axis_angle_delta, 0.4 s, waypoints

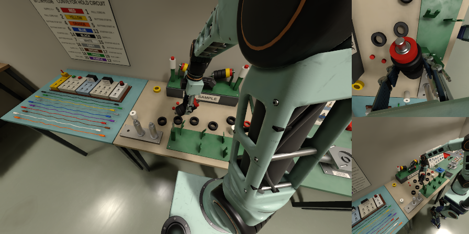R 411 185 185, -3 10 -99, -94 -35 -1, 58. Base. Camera -7 152 657, 58 13 -80, 21 -98 0

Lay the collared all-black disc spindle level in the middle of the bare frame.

position: -5.8 -13.2 -2.5; rotation: 0.83 0.23 -0.50 23.5; gripper: 4.8
base: 0.0 0.0 0.0
